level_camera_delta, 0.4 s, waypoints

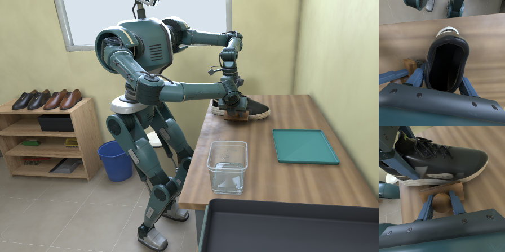R 169 467 1120, 22 72 66, 94 4 -35, 37. L 159 442 1231, 1 100 2, 47 -2 88, 69. Base. Camera 517, -3 42 91, 100 7 0

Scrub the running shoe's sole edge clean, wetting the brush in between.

R423502547515499495463 L498500498499502501491 B500500500
